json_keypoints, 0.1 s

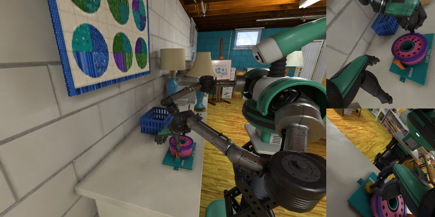R 423 -28 104, -1 0 -100, -98 -21 1, 23, tips 15 29 124, 24 66 125, 6 67 125, -10 40 60, -21 40 54. L 448 216 134, 0 1 -100, -77 63 0, 96, tips 15 17 120, 21 -111 122, 4 -112 123, -12 -112 118, -28 -109 99. Base. Camera 303 800 548, 28 -90 -34, -96 -29 -1
{"right": {"points": [423.6, -27.3, 224.0, 443.9, -23.3, 103.9, 402.0, -32.1, 104.2], "thumb": [14.9, 28.8, 124.0], "index": [24.3, 65.9, 125.3], "middle": [5.6, 67.2, 125.1], "ring": [-10.0, 39.8, 59.7], "little": [-21.0, 39.6, 54.1]}, "left": {"points": [447.6, 214.8, 254.2, 403.1, 252.9, 134.4, 492.7, 179.2, 133.9], "thumb": [14.6, 17.1, 120.4], "index": [20.8, -110.9, 121.9], "middle": [3.6, -111.5, 123.0], "ring": [-12.5, -112.0, 118.5], "little": [-28.4, -109.0, 98.7]}, "base": [0.0, 0.0, 0.000]}

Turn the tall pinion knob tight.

{"right": {"points": [424.1, -28.7, 224.2, 436.7, -32.4, 104.1, 410.0, -25.0, 104.3], "thumb": [18.1, 54.4, 114.2], "index": [21.9, 51.7, 120.5], "middle": [5.2, 53.3, 119.3], "ring": [-9.7, 40.4, 57.6], "little": [-20.9, 40.2, 52.5]}, "left": {"points": [447.8, 214.7, 253.8, 403.2, 252.9, 134.2, 492.9, 179.2, 133.5], "thumb": [14.7, 17.4, 120.4], "middle": [4.1, -111.4, 122.8], "ring": [-12.5, -111.8, 118.5], "little": [-28.3, -108.9, 98.8]}, "base": [0.1, 0.1, 0.000]}
